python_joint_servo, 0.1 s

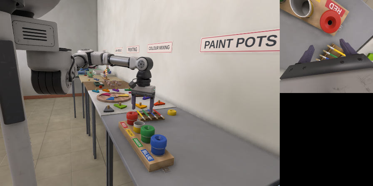R joints -53 101 86 126 78 87 85, 614 -75 875, 0 0 -100, -37 93 0, 85. Torso joints 559. Base. Camera 97 -594 1130, 67 70 -23, 73 -68 5
arm.servo_j([-0.921, 1.765, 1.498, 2.206, 1.368, 1.519, 1.480])
arm.gripper.move(0.085)
torso.move(0.559)
base.move(0.000, 0.000, 0.000)

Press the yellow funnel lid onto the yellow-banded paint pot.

arm.servo_j([-0.848, 1.750, 1.539, 2.022, 1.397, 1.526, 1.594])
